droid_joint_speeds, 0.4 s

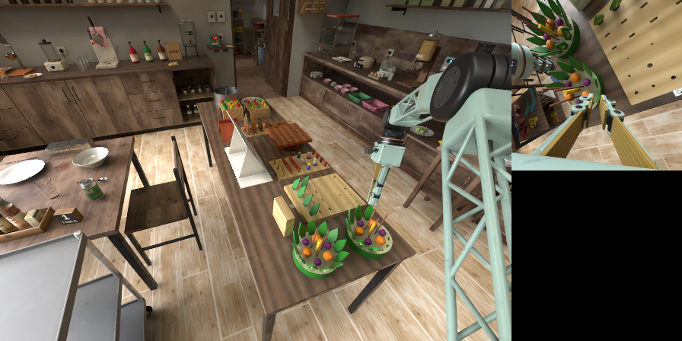R joints -15 61 65 -2 80 -93, 849 215 109, -42 -14 -90, 85 29 -44, 17. Torso joints 153. Base. Camera 49 260 788, 62 45 -64, 59 -80 0

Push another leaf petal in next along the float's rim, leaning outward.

[-0.08, 0.06, -0.28, 0.23, 0.14, 0.48, 0.90, 0.000, 0.000, 0.000, 0.000]
